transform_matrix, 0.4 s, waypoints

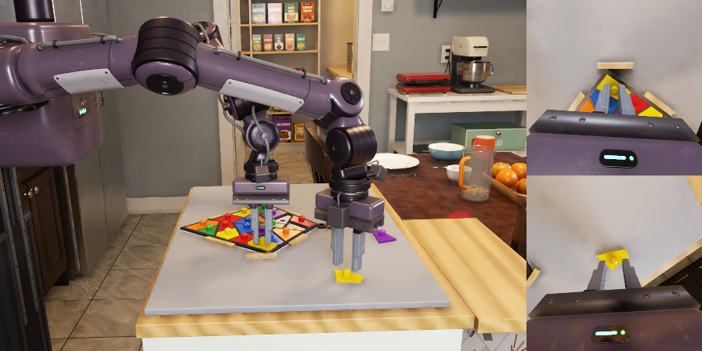R 646 -247 48, -1 0 -100, 76 -65 0, 27. L 497 -113 39, -1 -12 -99, -100 8 0, 13. Base. Camera 497 -1047 443, 1 96 -28, 100 -1 -2
right matrix: 0.653 0.757 -0.005 0.646 0.757 -0.653 -0.001 -0.247 -0.004 -0.003 -1.000 0.048; gripper: 0.027
left matrix: -0.082 -0.997 -0.012 0.497 -0.990 0.083 -0.117 -0.113 0.118 0.002 -0.993 0.039; gripper: 0.013
base: 0.000 0.000 0.000

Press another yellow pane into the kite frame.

right matrix: 0.654 0.757 -0.003 0.647 0.757 -0.654 -0.002 -0.246 -0.003 -0.001 -1.000 0.033
left matrix: -0.082 -0.997 -0.011 0.497 -0.990 0.083 -0.116 -0.112 0.117 0.002 -0.993 0.025; gripper: 0.000
